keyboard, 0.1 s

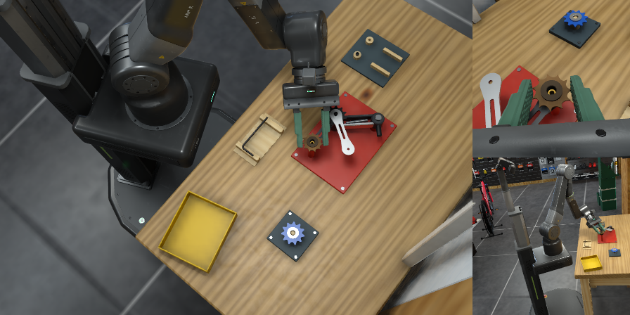R 65 1019 407, 3 58 -81, -100 0 -4, 42. Camera 1109, -9 94 34, 100 9 0

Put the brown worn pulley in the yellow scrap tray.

> a3 r8 s2 e1 x6
